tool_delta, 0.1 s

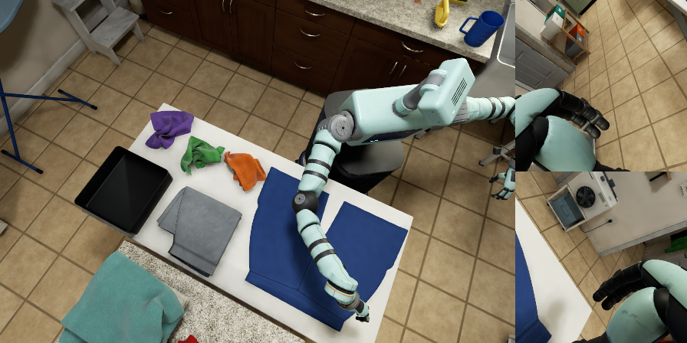R 311 1035 -67, -12 97 -23, 89 0 -45, 45, tips 13 10 105, 18 67 106, 4 68 105. L 919 1052 356, 0 100 1, 10 -1 100, 45, tips 13 -9 105, 18 -67 106, 4 -67 105. Base. Camera 2014, 1 93 37, 100 -1 0

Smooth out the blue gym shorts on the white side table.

R499501507500500500496t500507499i500497499m500498499 L520487500501500514499t500499500i500501500m500500500 B500500500
